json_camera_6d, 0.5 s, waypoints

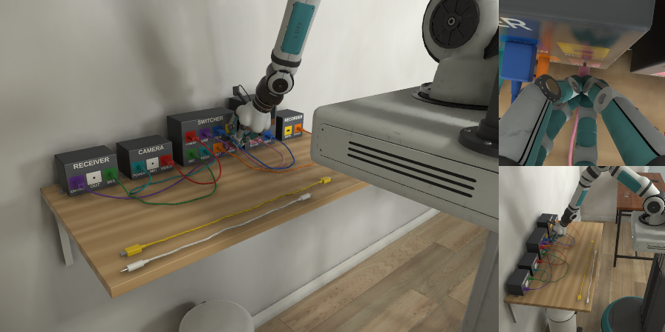R -35 -73 1139, -45 62 64, 87 47 16, 8, tips 0 -10 148, 8 -2 151, 15 7 152, 2 8 150, -7 0 149. Base. Camera 1336, 1 -93 -38
{"arm": {"position": [-0.035, -0.073, 1.139], "rotation": [0.205, -0.626, 0.753, 0.868, 0.471, 0.156], "gripper": 0.008, "thumb": [0.000, -0.010, 0.148], "index": [0.008, -0.002, 0.151], "middle": [0.015, 0.007, 0.152], "ring": [0.002, 0.008, 0.150], "little": [-0.007, 0.000, 0.149]}, "base": [0.000, 0.000, 0.000]}

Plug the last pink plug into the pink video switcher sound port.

{"arm": {"position": [-0.035, -0.072, 1.140], "rotation": [0.201, -0.628, 0.752, 0.866, 0.473, 0.163], "gripper": 0.026, "thumb": [0.000, -0.021, 0.146], "index": [0.020, 0.000, 0.147], "middle": [0.018, 0.012, 0.147], "ring": [-0.010, 0.018, 0.143], "little": [-0.019, -0.005, 0.146]}, "base": [0.000, 0.000, 0.000]}
